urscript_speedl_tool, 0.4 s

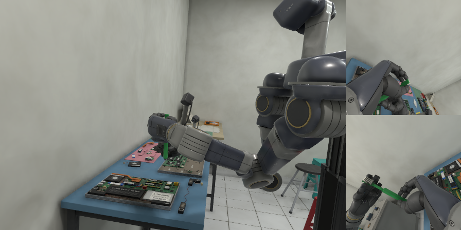R -11 206 788, -18 0 -98, -98 5 18, 9, tips 15 33 124, 24 57 126, 6 58 125, -10 43 56, -22 42 51. L -16 98 763, 17 -7 98, 98 -1 -17, 14, tips 15 -32 125, 24 -60 126, 6 -61 126, -10 -40 66, -21 -39 59. Base. Camera 404, 1 11 99, 100 -7 0

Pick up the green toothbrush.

speedl(in_tool([0.000, 0.000, 0.000, 0.00, 0.00, 0.00]), a=5) # right
rq_move(255) # right
set_thumb([0.000, 0.000, 0.000]) # right
set_index([0.000, 0.000, 0.000]) # right
set_middle([0.000, 0.000, 0.000]) # right
set_ring([0.000, 0.000, 0.000]) # right
set_little([0.000, 0.000, 0.000]) # right
speedl(in_tool([-0.001, 0.002, 0.000, 0.00, 0.00, 0.00]), a=5) # left
rq_move(255) # left
set_thumb([0.001, -0.018, -0.007]) # left
set_index([0.000, 0.011, -0.004]) # left
set_middle([0.000, 0.008, -0.005]) # left
set_ring([0.000, -0.001, -0.003]) # left
set_little([0.000, 0.000, 0.000]) # left
set_base([0.000, 0.000, 0.000])
